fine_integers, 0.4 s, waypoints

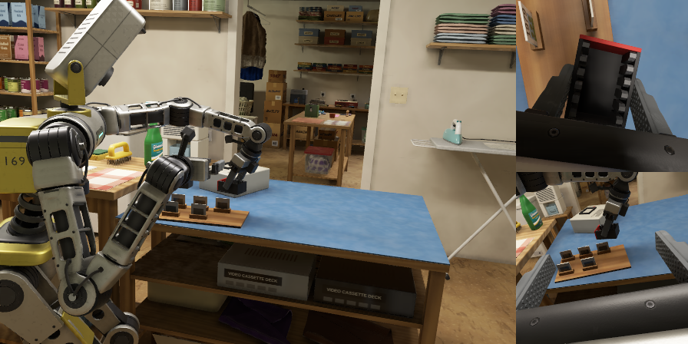R 356 -119 1046, 39 92 -7, 92 -39 1, 110. L 505 248 896, -36 31 -88, 66 75 0, 59. Base. Camera 262 -1207 1280, 22 95 -22, 98 -21 5
35565,-11858,104612,-15582,-10413,-14661,11000,50534,24819,89591,-9371,-24972,-2360,5876,0,0,0

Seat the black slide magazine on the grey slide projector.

35573,-11856,104581,-15588,-10411,-14656,11000,52764,33261,91063,-14852,-22514,-3783,5481,-2,-1,-4
